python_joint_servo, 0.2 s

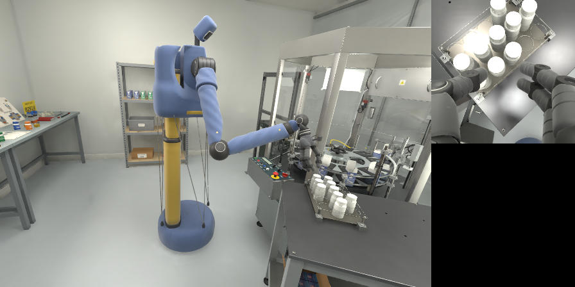R joints 0 39 10 108 47 -104 112, 608 -773 179, 16 -48 -86, -96 -27 -2, 49, tips 0 -37 177, 15 35 178, -15 35 178. Torso joints 928. Base. Camera -188 -1588 614, 25 91 -32, 97 -24 6
arm.servo_j([-0.003, 0.674, 0.182, 1.880, 0.815, -1.822, 1.958])
arm.gripper.move(0.049)
arm.move_thumb(0.000, -0.037, 0.177)
arm.move_index(0.015, 0.035, 0.178)
arm.move_middle(-0.015, 0.035, 0.178)
torso.move(0.928)
base.move(0.000, 0.000, 0.000)

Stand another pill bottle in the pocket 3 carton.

arm.servo_j([0.061, 0.657, 0.250, 1.757, 0.808, -1.832, 1.908])
arm.move_middle(-0.015, 0.036, 0.178)
